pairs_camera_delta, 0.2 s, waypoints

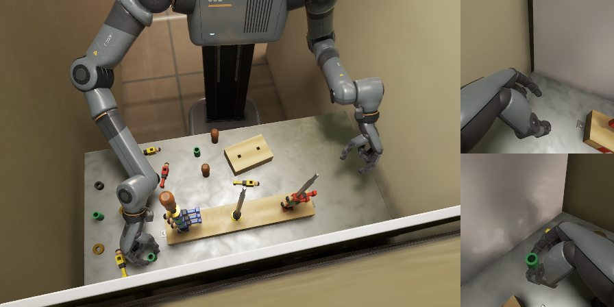R -247 310 855, 47 69 55, -74 65 -18, 15, tips 17 23 124, 25 65 125, 6 44 75, -13 40 67. L 387 27 880, -42 71 56, -83 -56 9, 32, tips 17 -13 123, 27 -80 125, 6 -44 75, -13 -40 66. Camera 949, 4 -41 -91

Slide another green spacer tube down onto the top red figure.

R: position x=+0 y=+0 z=+2 rotation rx=+0.0 ry=+0.2 rz=-0.2 grip=-15 thumb thumb_x=+0 thumb_y=+6 thumb_z=+0 index index_x=-1 index_y=-8 index_z=+0 middle middle_x=+0 middle_y=+0 middle_z=+0 ring ring_x=+0 ring_y=+0 ring_z=+0 | L: position x=+0 y=+1 z=+0 grip=-1 thumb thumb_x=+0 thumb_y=+0 thumb_z=+0 index index_x=+0 index_y=+0 index_z=+0 middle middle_x=+0 middle_y=+0 middle_z=-1 ring ring_x=+0 ring_y=+0 ring_z=-1
